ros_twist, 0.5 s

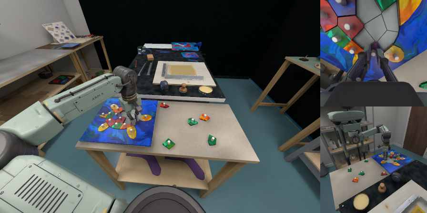R 634 177 40, 0 0 -100, 70 -72 0, 14. Base. Camera 239 7 495, 74 6 -67, 9 -100 0

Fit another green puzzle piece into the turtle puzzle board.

twist: {linear: {x: 0.000, y: 0.000, z: 0.010}, angular: {x: 0.00, y: 0.00, z: 0.00}}
gripper: {position: 0.020}
cmd_vel: {linear: {x: 0.000, y: 0.000}, angular: {z: 0.000}}
